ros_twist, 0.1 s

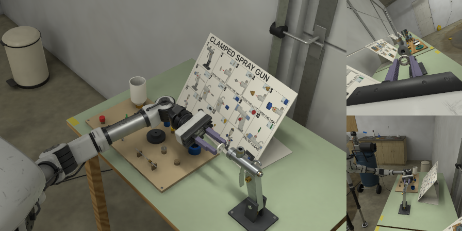R 785 -208 155, -25 -97 0, -95 24 -22, 29. Base. Camera -17 -603 1030, 63 43 -65, 56 -83 -1

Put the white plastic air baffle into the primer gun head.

twist: {linear: {x: -0.004, y: -0.003, z: 0.005}, angular: {x: 0.00, y: 0.00, z: 0.00}}
gripper: {position: 0.000}
cmd_vel: {linear: {x: 0.000, y: 0.000}, angular: {z: 0.00}}
